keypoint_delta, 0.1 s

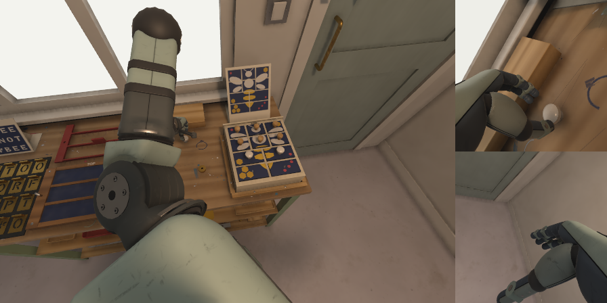R 519 353 -71, 0 100 0, 73 0 69, 81, tips 13 -10 103, 18 89 104, 3 90 105, -11 90 102. L -186 659 493, -2 100 0, -3 0 -100, 38, tips 13 -14 105, 20 -64 105, 5 -64 105, -9 -34 56. Base. Head 47 58. Camera 712, 0 85 52, 100 0 0

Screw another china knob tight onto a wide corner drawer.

R500500500500500500500500500 L499522497501500505500500496t500499500i500500500m500500500r500500500 B500500500 E500500
